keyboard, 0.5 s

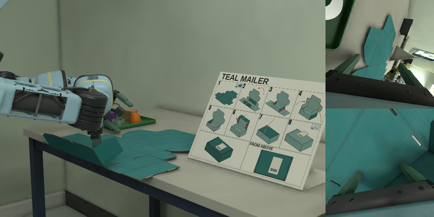R -213 441 1607, 5 100 3, 8 3 -100, 109. L -151 387 1895, 74 49 -45, 42 -87 -26, 110. Base. Camera 1235, 0 18 98, 100 1 0

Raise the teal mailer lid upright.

R> a1 s1 i4 l6 L> d22 s26
